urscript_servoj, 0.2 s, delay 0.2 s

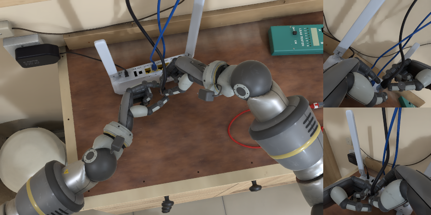R joints 63 50 -32 101 86 -64 28, 643 -169 136, -18 61 -77, 96 28 0, 2, tips 13 29 104, 13 49 105, 5 38 52, -8 36 47, -19 35 43. L joints 62 17 -66 101 -16 -32 147, 641 -159 114, 21 -97 -8, -98 -21 1, 11, tips 13 -22 105, 13 -56 105, 5 -36 63, -8 -34 55, -18 -32 50. Torso joints 194. Camera 366 -114 916, 29 -5 -96, -17 -99 0
servoj([1.0965, 0.8738, -0.5561, 1.7643, 1.5064, -1.1250, 0.4894]) # right
rq_move(249) # right
set_thumb([0.013, 0.029, 0.104]) # right
set_index([0.013, 0.049, 0.105]) # right
set_middle([0.005, 0.038, 0.052]) # right
set_ring([-0.008, 0.036, 0.047]) # right
set_little([-0.019, 0.035, 0.043]) # right
servoj([1.0769, 0.3049, -1.1478, 1.7593, -0.2765, -0.5567, 2.5710]) # left
rq_move(219) # left
set_thumb([0.013, -0.022, 0.105]) # left
set_index([0.013, -0.056, 0.105]) # left
set_middle([0.005, -0.036, 0.063]) # left
set_ring([-0.008, -0.034, 0.055]) # left
set_little([-0.018, -0.032, 0.050]) # left
set_torso([0.194])

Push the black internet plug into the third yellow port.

servoj([1.0967, 0.8737, -0.5563, 1.7643, 1.5065, -1.1252, 0.4884]) # right
rq_move(255) # right
set_thumb([0.013, 0.043, 0.099]) # right
set_index([0.015, 0.036, 0.100]) # right
set_little([-0.018, 0.035, 0.043]) # right
servoj([1.0769, 0.3052, -1.1479, 1.7595, -0.2760, -0.5576, 2.5710]) # left
rq_move(246) # left
set_thumb([0.013, -0.028, 0.105]) # left
set_index([0.013, -0.051, 0.105]) # left
set_middle([0.006, -0.036, 0.063]) # left
set_little([-0.018, -0.032, 0.051]) # left
